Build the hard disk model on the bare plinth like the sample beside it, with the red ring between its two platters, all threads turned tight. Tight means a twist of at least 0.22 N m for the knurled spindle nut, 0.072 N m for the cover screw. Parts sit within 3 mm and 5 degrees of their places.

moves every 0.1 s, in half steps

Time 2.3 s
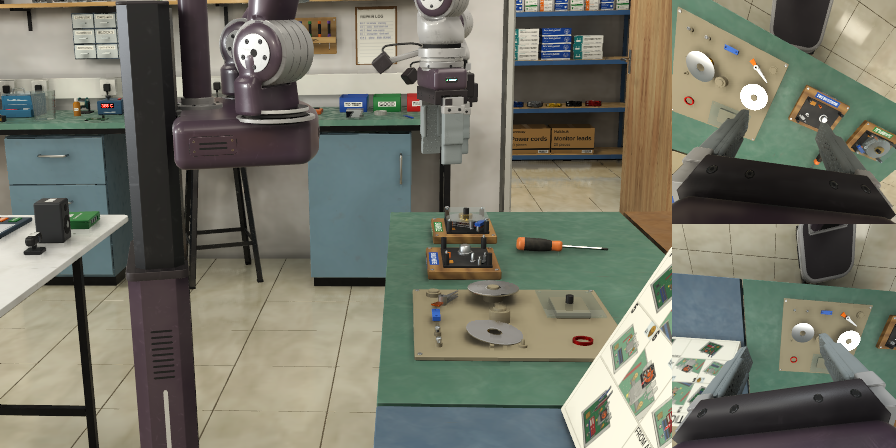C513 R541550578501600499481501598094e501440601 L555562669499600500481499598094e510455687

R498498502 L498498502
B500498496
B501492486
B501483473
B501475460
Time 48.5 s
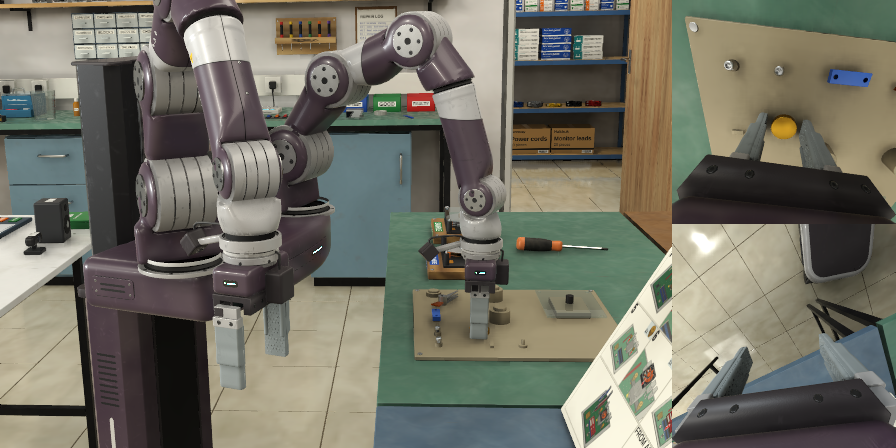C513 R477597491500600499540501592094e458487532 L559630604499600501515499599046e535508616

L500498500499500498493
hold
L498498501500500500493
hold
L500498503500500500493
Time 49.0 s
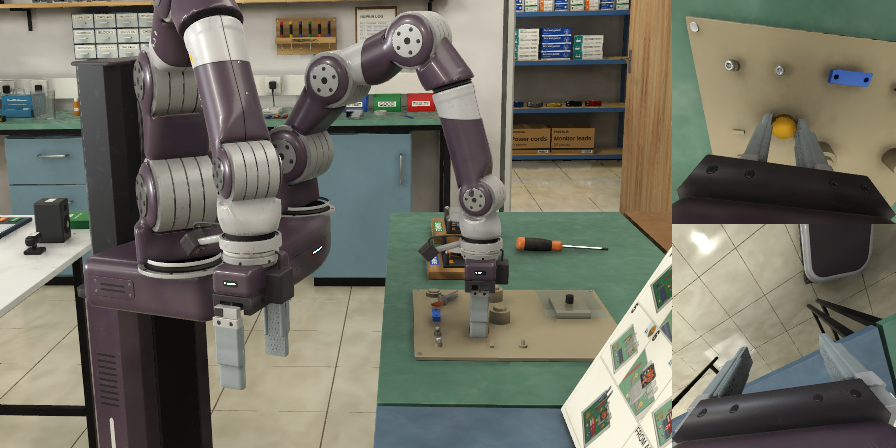C513 R477597491500600499540501592094e458487532 L559630604499600501515499599033e535508616

hold
hold
hold
L498486501
L498472501
L498464501
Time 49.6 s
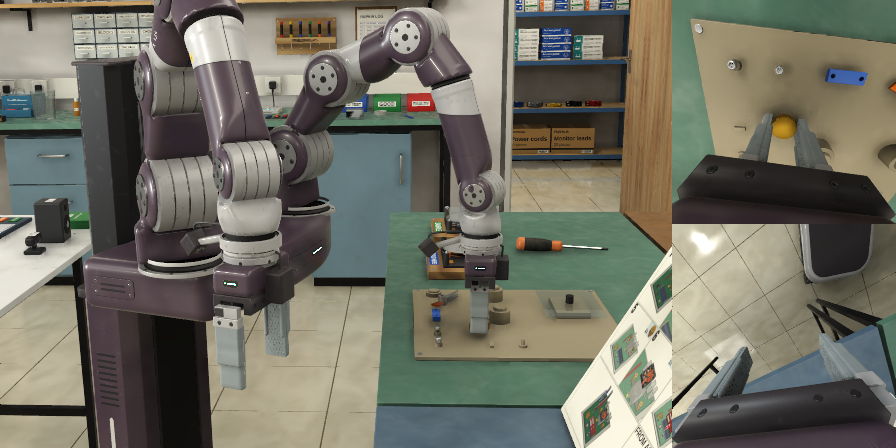C513 R477597491500600499540501592094e458487532 L559627604499600501515499599033e533506617

L500464503500496500500
L501462512500476500500
L501460526500452500500
L504466558500430500500
L507478588500416500500
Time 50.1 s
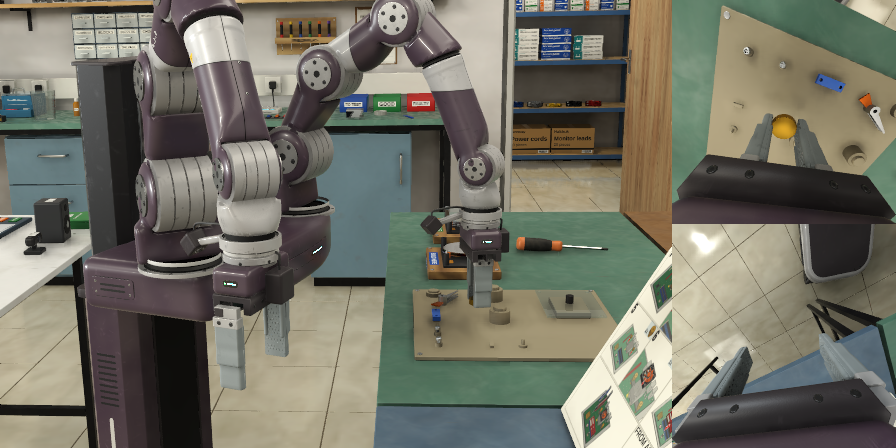C513 R477597491500600499540500592094e458487532 L559617610499600501483499599033e529499624

L510486608500408500500
L509492614502406499500
L508496616503404500500
L510496615503406500500
L508496616503406500500
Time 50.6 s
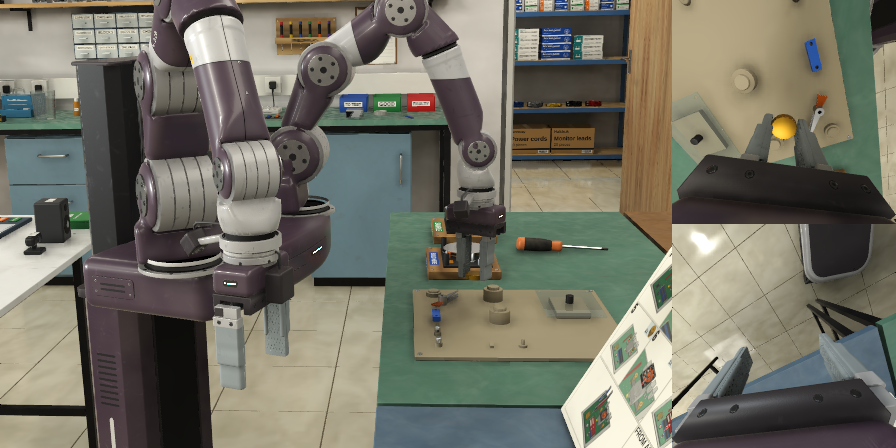C513 R477597491500600499540500592094e458487532 L562615639499600499414499551033e530496641

L508494616504406499500
L509494618504406499500
L508496616502406499500
L508496616502404499500
L509494618504404499500
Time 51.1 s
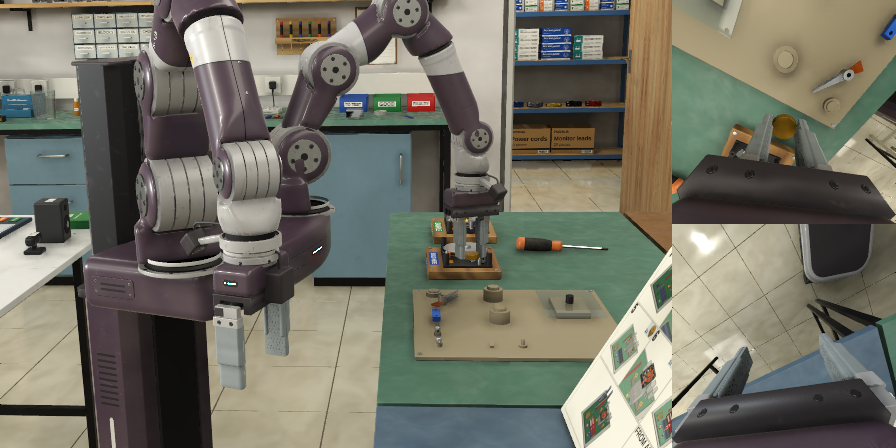C513 R477597491500600499540500592094e458487532 L564614669499600499406499467033e530497659

L510494615503406500500
L510494615503406500500
L507494615503406500500
L509496614504406499500
L508502606503408498500
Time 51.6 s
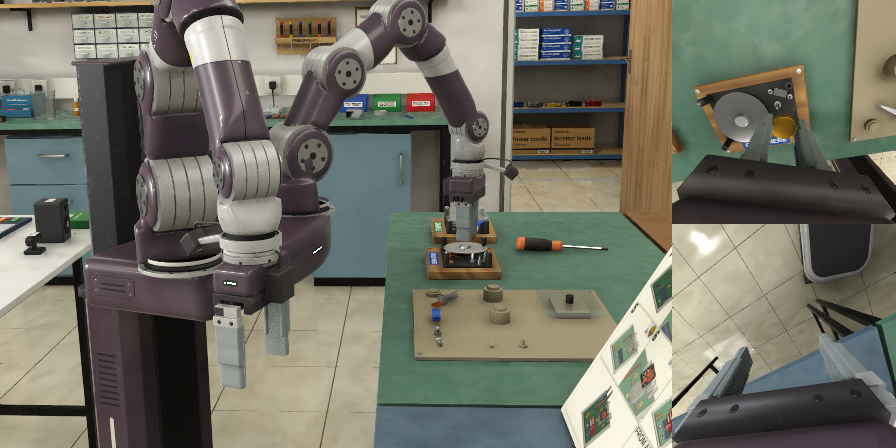C513 R477597491500600499540501592094e458487532 L567613699499600499465499406033e529502675

L508508595502408499500
L504520565502406499500
L502528535503412500500
L500520514503444500500
L500506503502480499500
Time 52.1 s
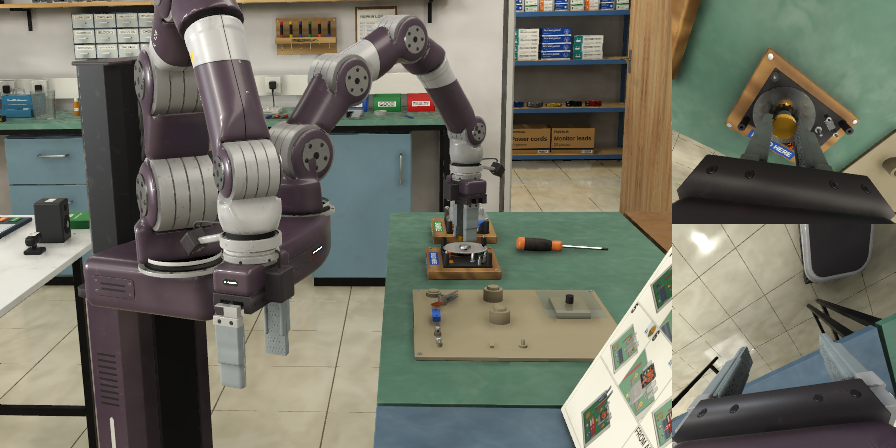C513 R477597491500600499540501592094e458487532 L568618714499600500538500408033e531510684

hold
hold
L498498501
hold
L500502500
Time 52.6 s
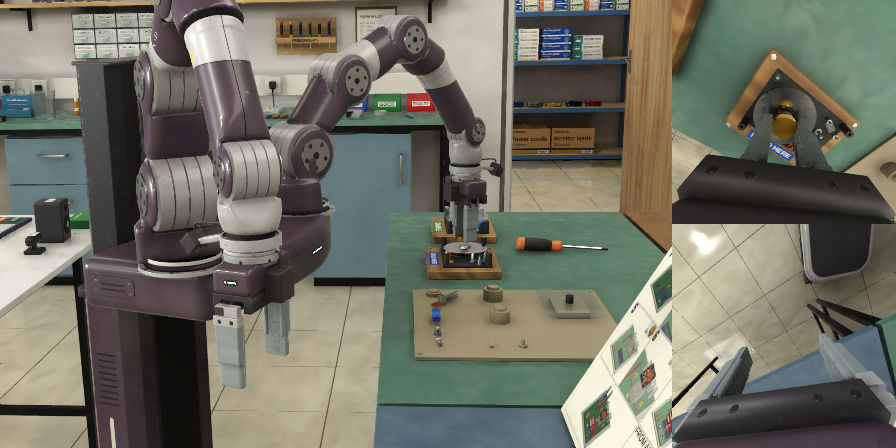C513 R477597491500600499540501592094e458487532 L568618714499600500540500408033e531510684

L500510500
L500516500
L500516500
L497512500
L497506500500500500504
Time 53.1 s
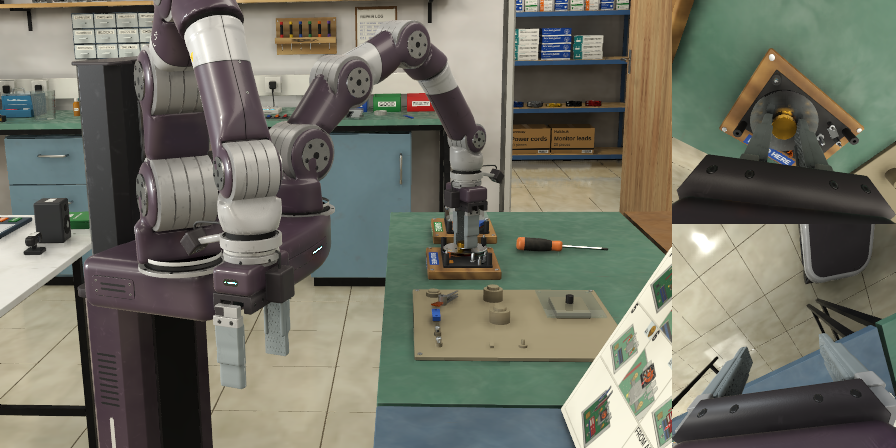C513 R477597491500600499540501592094e458487532 L568622714500600500540500408033e533512685

hold
hold
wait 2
L498502501500548500500
L498502501500598500500
L498502501500618500500
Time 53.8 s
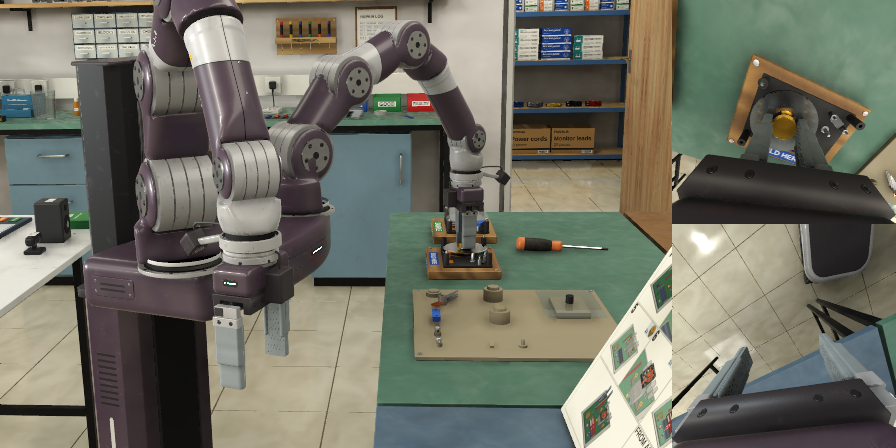C513 R477597491500600499540501592094e458487532 L568622714500600500506500400033e533512685

L498502501500620500500
L498502501501620502500
L498502501501620502500
L498502501500620500500
L498502501500622500500
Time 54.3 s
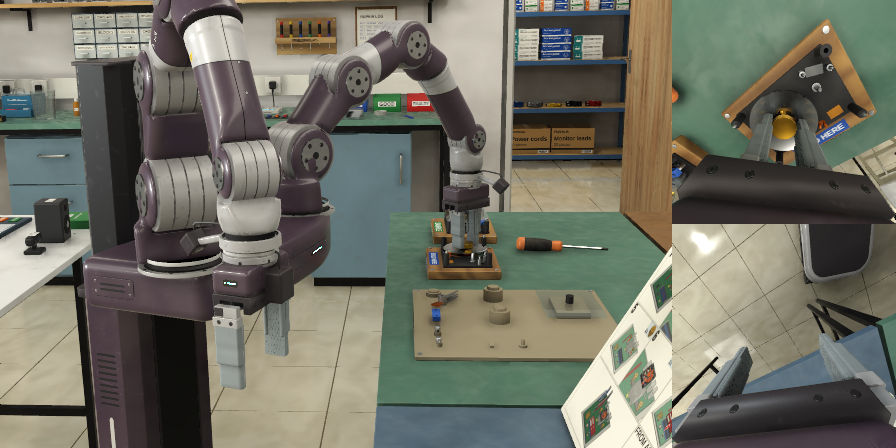C513 R477597491500600499540501592094e458487532 L568622714500600500414500450033e533512685

L500500503500620500500
L500500503500620500500
L500500503503620500500
L500500503503622500500
L500500503500622500500
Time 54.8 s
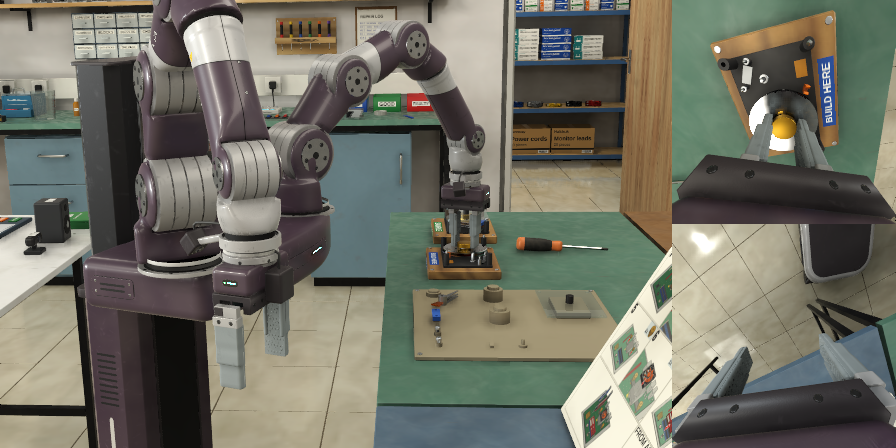C513 R477597491500600499540501592094e458487532 L568622714500600500416500555033e532512684

L500500503501620502500
L500500503503622500500
L500500503502620499500
L501500502500622500500
L501500502501620502500
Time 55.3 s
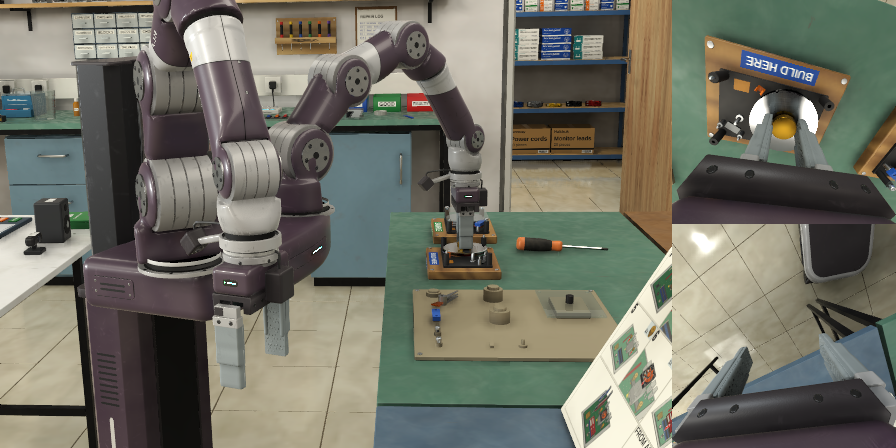C513 R477597491500600499540501592094e458487532 L568622714500600499511501599033e532512685

L501500502503622500500
L501500502502620499500
L501500502502620499500
L501500502502618499500
L501500502502620499500
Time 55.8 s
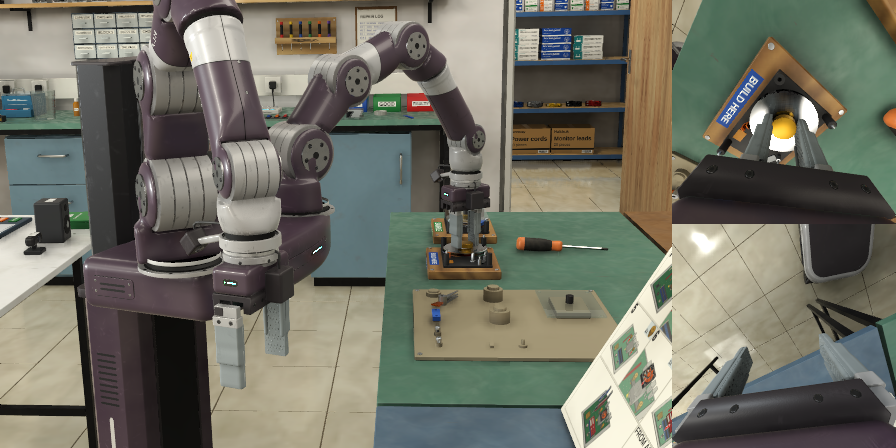C513 R477597491500600499540501592094e458487532 L568622714499600500594501534033e532513685

L501500502502620499500
L500500500502620499500
L500498500500612500500
L500498500500570500500
L500498500500526500500
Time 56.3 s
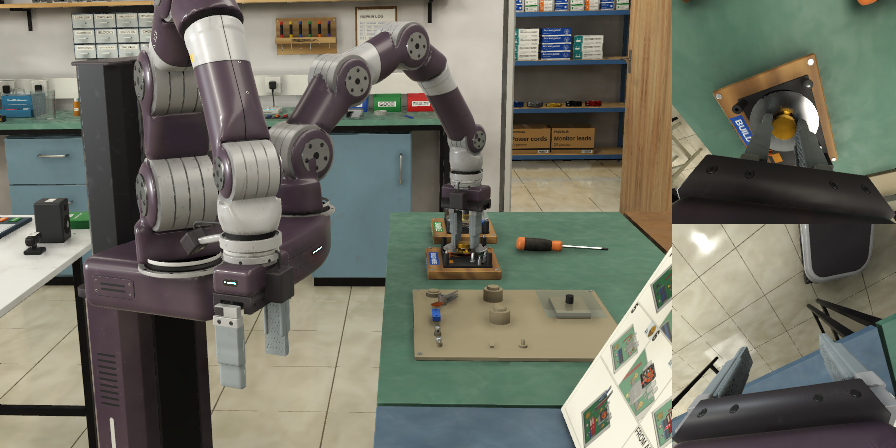C513 R477597491500600499540501592094e458487532 L568622714499600500581500442033e532513685

hold
hold
L500500500500500500510
hold
L498498501500490500500
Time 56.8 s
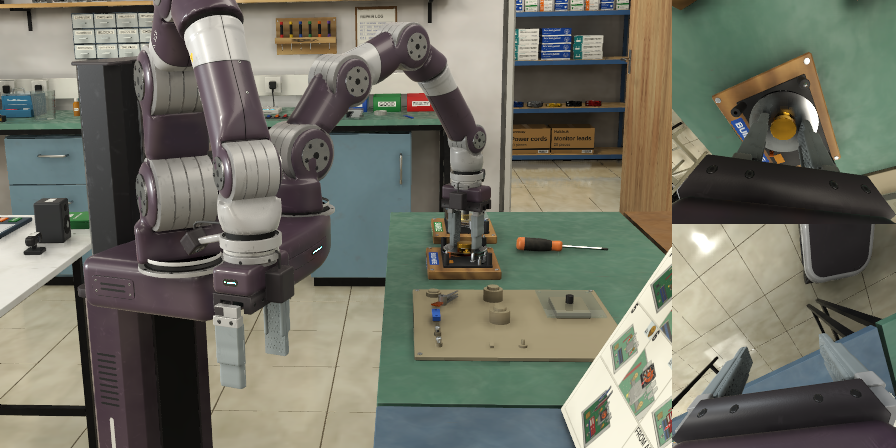C513 R477597491500600499540501592094e458487532 L568622714499600500580500440043e533513685

L497496500502450499500
L497496500502406499500
L497498500500384500500
L497498500499380498500
L499498498499380498500
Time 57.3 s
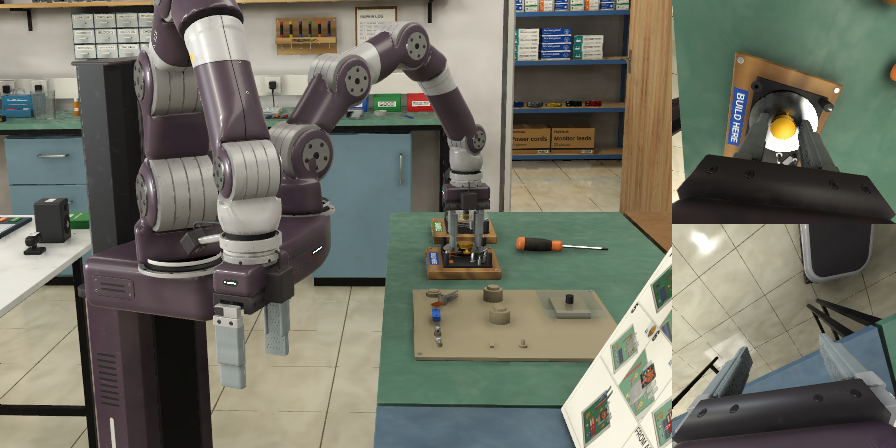C513 R477597491500600499540501592094e458487532 L568622714500600500599500515043e532513684

L499498498500378500500
L499500498500380500500
L499500498500380500500
L497498500499380498500
L497498500499380498500
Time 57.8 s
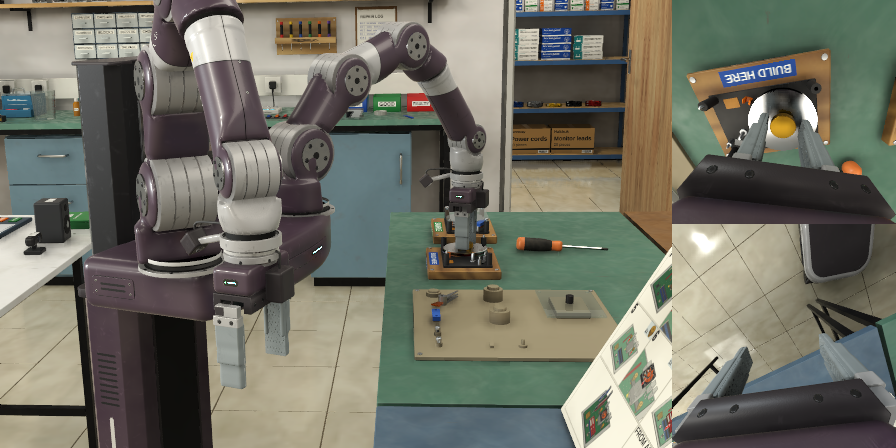C513 R477597491500600499540501592094e458487532 L568622714500600500530500596043e532513684

L497498500500380500500
L499498498500380500500
L499498498499380498500
L500496500499380498500
L498496501499380498500
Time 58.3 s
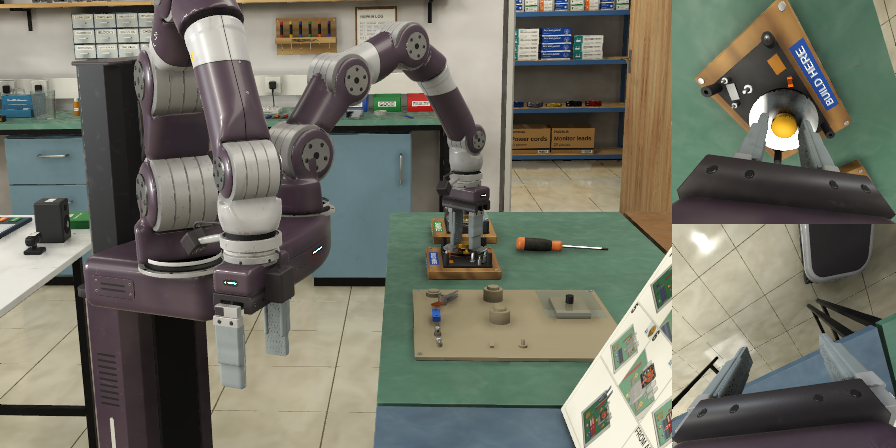C513 R477597491500600499540501592094e458487532 L568622714500600500428500569043e532513684

L497498500500378500500
L497498500500382500500
L499498498499382498500
L499498498499380498500
L499498498500380500500
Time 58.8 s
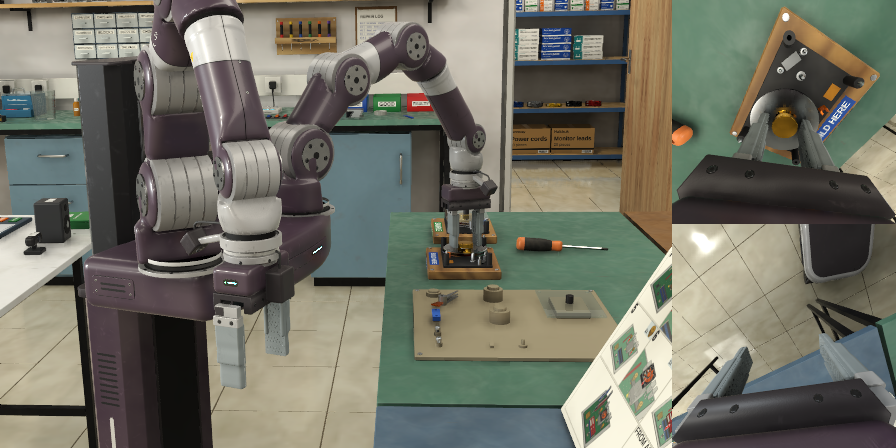C513 R477597491500600499540501592094e458487532 L568622714500600500406500465043e532513684

L500498500500380500500
L498498501502380499500
L497498500502378499500
L499498498499378498500
L499498498499380498500
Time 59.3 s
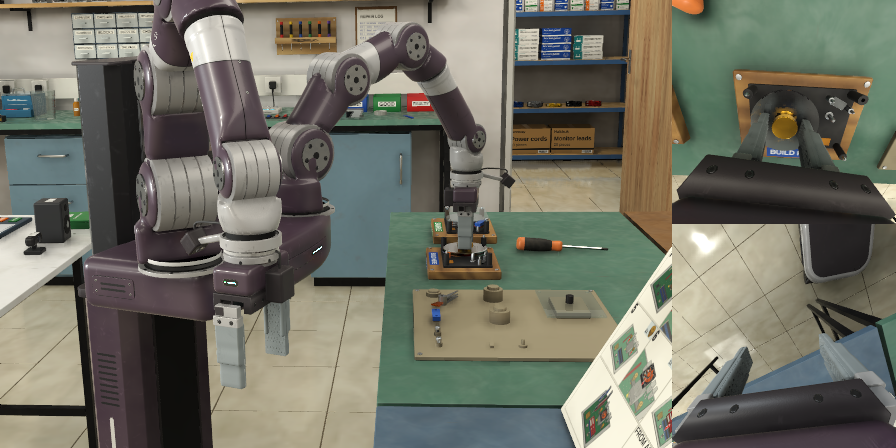C513 R477597491500600499540501592094e458487532 L568622714500600500492500400043e532513684

L497498500500390500493
L497498500500430500500
hold
L500498500502496499493
hold
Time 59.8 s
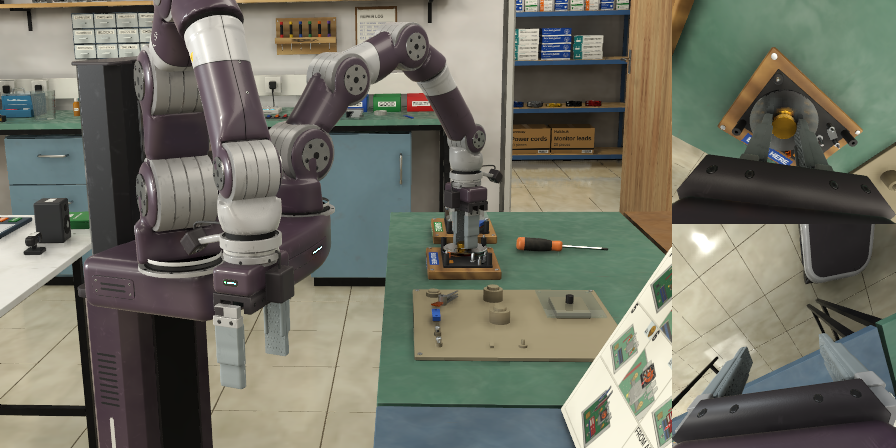C513 R477597491500600499540501592094e458487532 L568622714500600500544500410033e532513684

hold
hold
L498498501500502500493
L498498501500502500504
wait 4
L498498501500550500500
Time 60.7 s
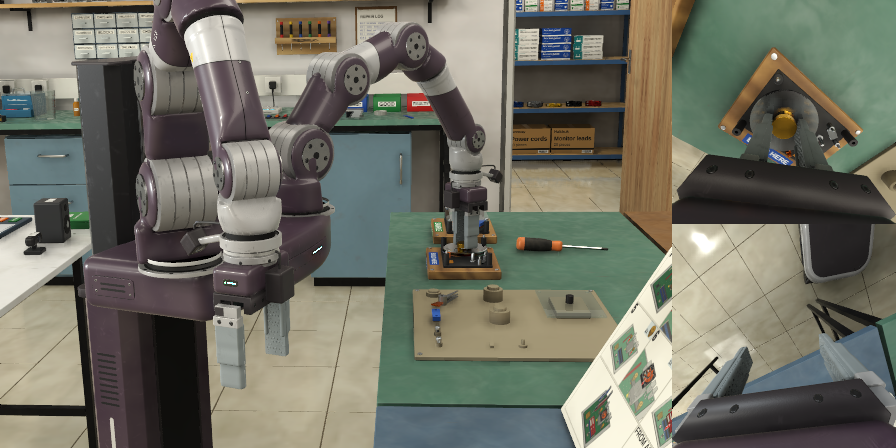C513 R477597491500600499540501592094e458487532 L568622714500600500539500408033e532513684

L498498501501598502500
L498498501501618502500
L498498501500622500500
L498498501500624500500
L498498501500622500500
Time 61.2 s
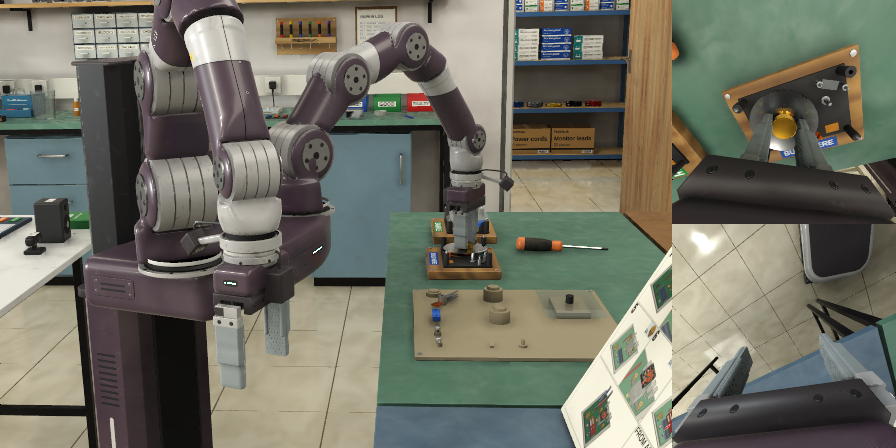C513 R477597491500600499540501592094e458487532 L568622714499600500436499423033e532513684

L500498503500620500500
L500498503500620500500
L500498503500622500500
L500498503500620500500
L500498503502620499500
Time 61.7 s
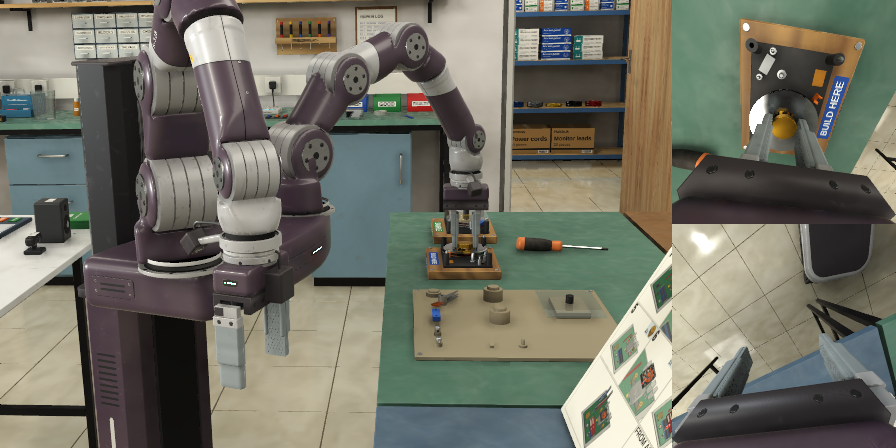C513 R477597491500600499540501592094e458487532 L568622714499600499403500523033e532513684

L500498503502622499500
L500498503502622499500
L501498502501622502500
L501498502501622502500
L501498502502620499500
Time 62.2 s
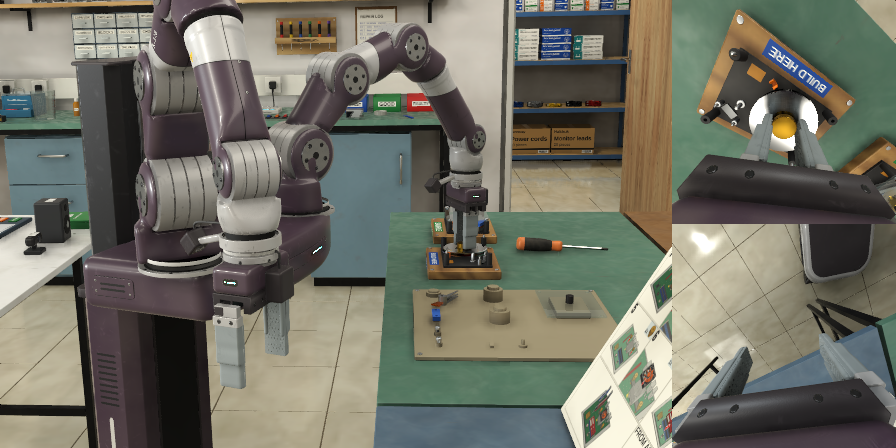C513 R477597491500600499540501592094e458487532 L568622714499600499478500598033e532513684

L501498502502622499500
L501498502502620499500
L501498502502620499500
L501498502502622499500
L501498502502622499500
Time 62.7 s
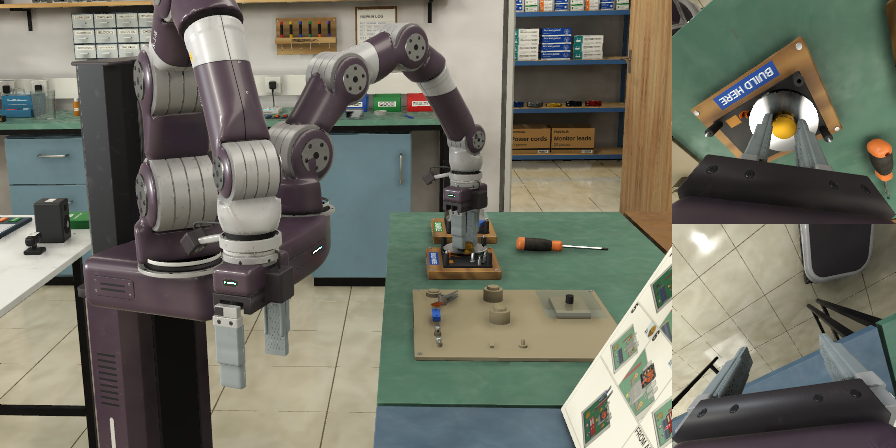C513 R477597491500600499540501592094e458487532 L568622714499600500578501563033e532513684

L501498502502622499500
L500498500502622499500
L500498500502620499500
L500498500502620499500
L500498500500612500500
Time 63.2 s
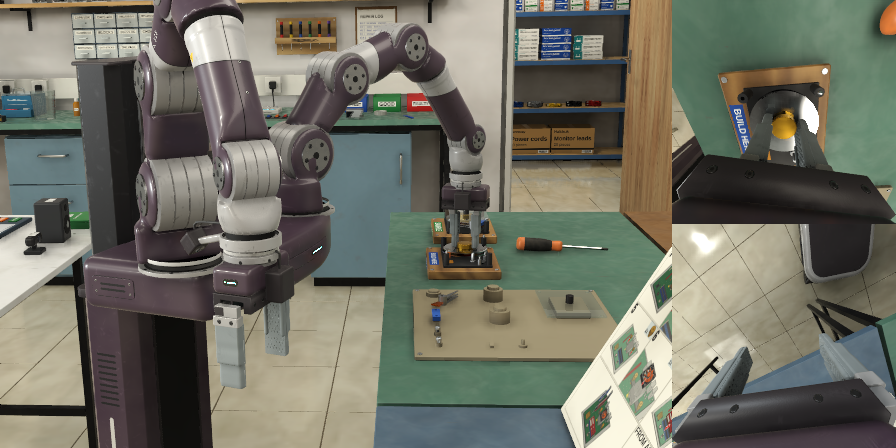C513 R477597491500600499540501592094e458487532 L568622714500600500591500458033e532513684

L500498500500570500500
hold
L500498500502504499500
hold
hold
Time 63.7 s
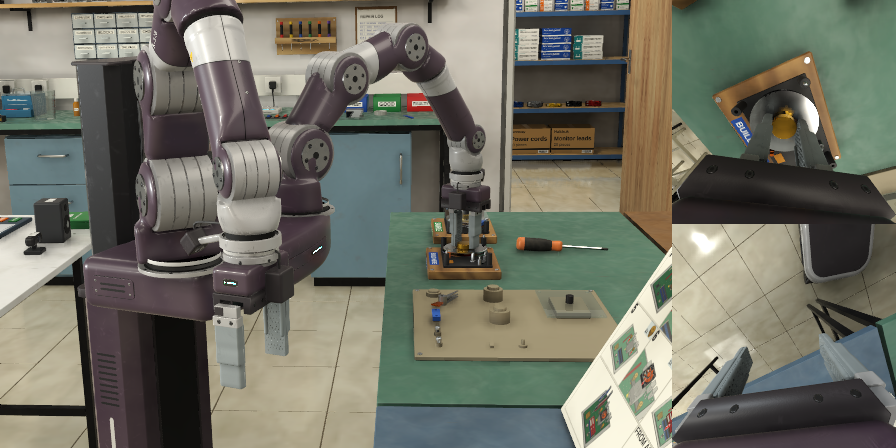C513 R477597491500600499540501592094e458487532 L568622714500600500580500440033e532513684

L500498500500500500510
L500498500500500500509
hold
L497498500
L497498500500492500500
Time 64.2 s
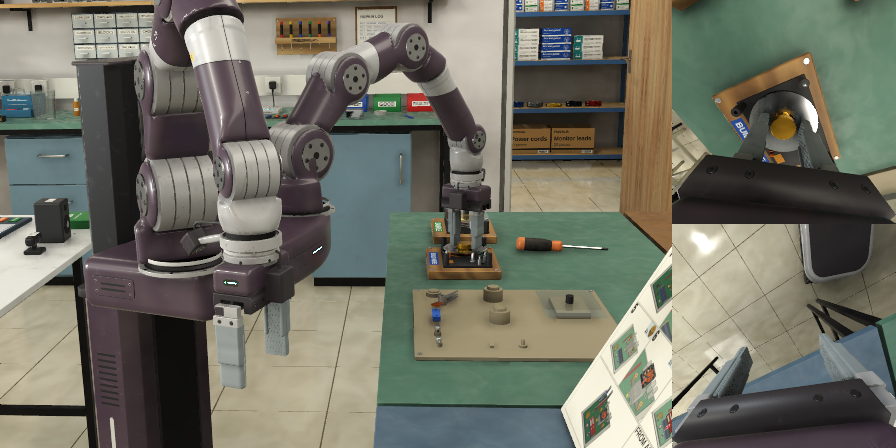C513 R477597491500600499540501592094e458487532 L568622714500600500580500440042e532513684

L497498500500450500500
L497498500500406500500
L497498500500384500500
L499498498500380500500
Re500502500 L500498500499380498500e505494504
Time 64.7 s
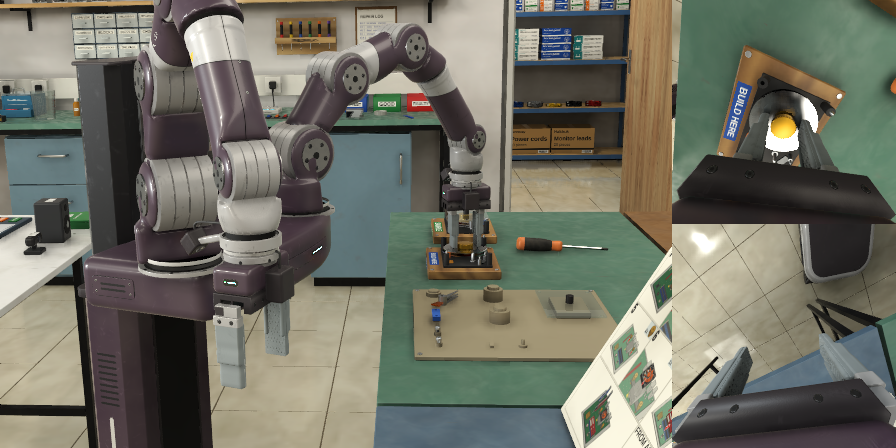C513 R477597491500600499540501592094e458487532 L568622714499600500596501526042e532513684

L500498500499380498500
L497498500500380500500
L497498500500380500500
L499498498500380500500
L499498498500382500500
